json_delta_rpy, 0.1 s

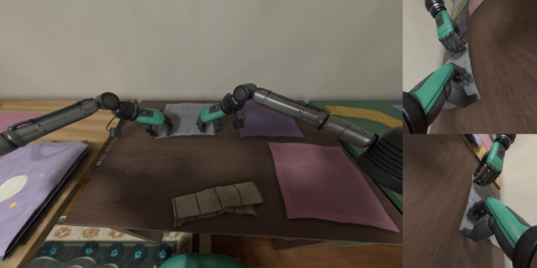R 607 -20 794, 19 0 -98, 8 100 2, 32, tips 15 24 124, 21 70 125, 4 71 125, -12 71 121, -28 73 109. L 584 181 793, 19 1 -98, -27 96 -5, 31, tips 15 -24 124, 21 -70 126, 4 -70 125, -13 -71 121, -28 -72 109. Base. Head 3 32. Camera 204 -19 1196, 69 6 -72, 5 -100 -3

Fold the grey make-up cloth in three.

{"right": {"position": {"x": -0.5, "y": 0.8, "z": -1.2}, "rotation": {"roll": 0.1, "pitch": 0.1, "yaw": -0.1}}, "left": {"position": {"x": 0.6, "y": -0.1, "z": -1.2}, "rotation": {"roll": -0.1, "pitch": 0.0, "yaw": 0.3}}}
